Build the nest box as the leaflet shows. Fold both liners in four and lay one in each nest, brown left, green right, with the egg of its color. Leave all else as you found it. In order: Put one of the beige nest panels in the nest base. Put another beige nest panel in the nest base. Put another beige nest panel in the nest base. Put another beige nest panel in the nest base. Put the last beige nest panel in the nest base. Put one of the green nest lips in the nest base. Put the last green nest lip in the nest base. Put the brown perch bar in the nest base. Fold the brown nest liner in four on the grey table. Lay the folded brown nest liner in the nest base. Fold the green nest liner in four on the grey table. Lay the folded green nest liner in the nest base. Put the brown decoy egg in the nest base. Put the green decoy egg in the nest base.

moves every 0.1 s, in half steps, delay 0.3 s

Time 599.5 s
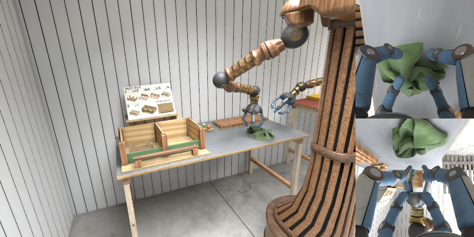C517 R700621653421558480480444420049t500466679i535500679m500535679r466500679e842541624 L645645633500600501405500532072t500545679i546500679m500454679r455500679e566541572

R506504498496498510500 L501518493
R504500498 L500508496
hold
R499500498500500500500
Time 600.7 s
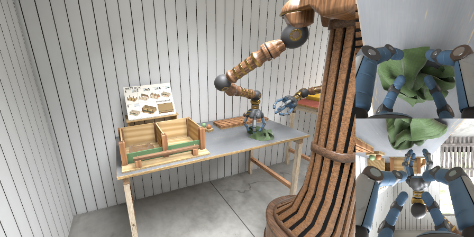C517 R703623653413542474492436424049t500466679i535500679m500535679r466500679e840556609 L646653630500600500405500532064t500542679i542500679m500458679r458500679e569546570

L501526502500498500500t500503502i503500502m500496502r497500502
L501528502t500503501
L500528500500500500500t500503501i504500502r496500502
L500524500m500498500
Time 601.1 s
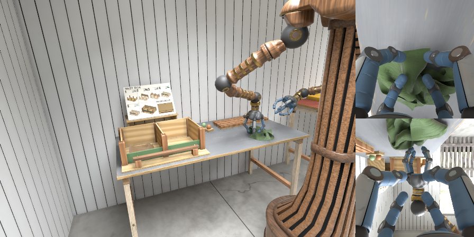C517 R703623653413542474492436424049t500466679i535500679m500535679r466500679e840556609 L646657631500600500405500531053t500537678i536500677m500465677r464500677e570547571

L502522499
L502518499
L501516497
L499512498r499500500
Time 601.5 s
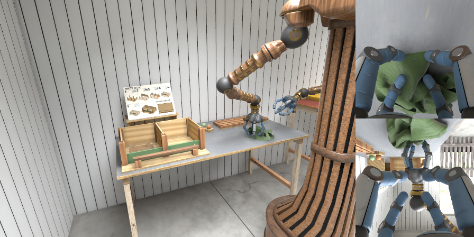C517 R703623653413542474492436424049t500466679i535500679m500535679r466500679e840556609 L646663632500600500405500531061t500540679i540500679m500460679r461500679e572550571

L499510498
hold
hold
L499500498
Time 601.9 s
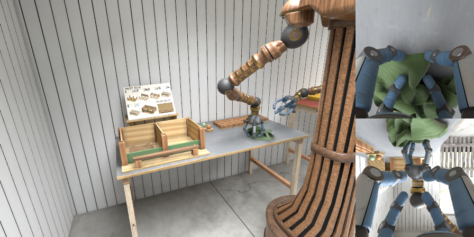C517 R703623653413542474492436424049t500466679i535500679m500535679r466500679e840556609 L646667632500600500405500531061t500540679i540500679m500460679r460500679e574552571

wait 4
L501500497
L501502497
Lm499499501
hold
L499500498
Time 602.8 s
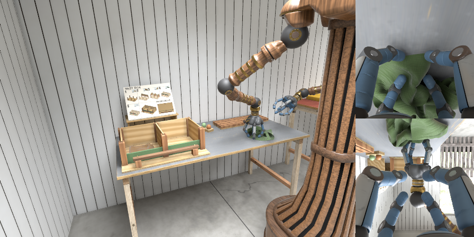C517 R703623653413542474492436424049t500466679i535500679m500535679r466500679e840556609 L646667631500600500405500531061t500540679i540500679m500460679r460500679e574552571

L499502498
hold
hold
Lm500499500
L499502498
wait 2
Lt500499500i499500500m500501500r502500500
Lt500494498i490500497m500509497r509500497
L497502499t500487495i480500492m500519493r519500493
Lt500484493i476500489m500524490r523500490
Lt500491497i487500495m500513495r513500495
